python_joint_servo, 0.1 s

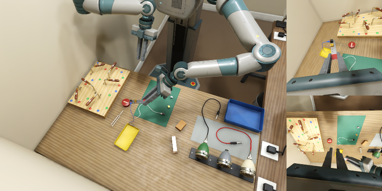R joints 93 13 -89 127 -112 98 -69, 504 31 301, 44 4 -90, -4 100 3, 16. L joints 78 53 -95 113 -126 39 14, 676 169 203, 54 -47 -70, -80 -55 -25, 23. Torso joints 801. Camera 1049 487 1056, -40 -35 -85, -56 83 -8
right.servo_j([1.618, 0.221, -1.551, 2.217, -1.952, 1.711, -1.211])
right.gripper.move(0.016)
left.servo_j([1.368, 0.929, -1.658, 1.979, -2.206, 0.674, 0.239])
left.gripper.move(0.023)
torso.move(0.801)

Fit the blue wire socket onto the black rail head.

left.servo_j([1.330, 0.816, -1.596, 1.850, -2.256, 0.763, 0.421])
left.gripper.move(0.000)
